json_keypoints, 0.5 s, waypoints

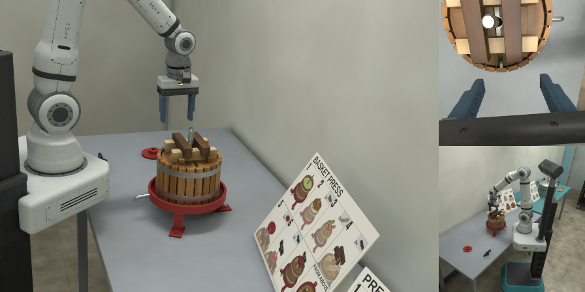R 377 -155 1033, -1 -1 -100, -84 54 0, 73. Base. Camera -878 -1115 1629, 77 50 -39, 57 -82 8
{"arm": {"points": [378.1, -153.0, 1153.4, 416.4, -179.9, 1033.6, 338.5, -129.6, 1033.3]}, "base": [0.0, 0.0, 0.000]}

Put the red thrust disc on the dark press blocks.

{"arm": {"points": [493.0, -22.2, 1063.8, 535.2, -46.2, 943.7, 449.1, 0.0, 943.9]}, "base": [-0.2, 0.0, 0.000]}
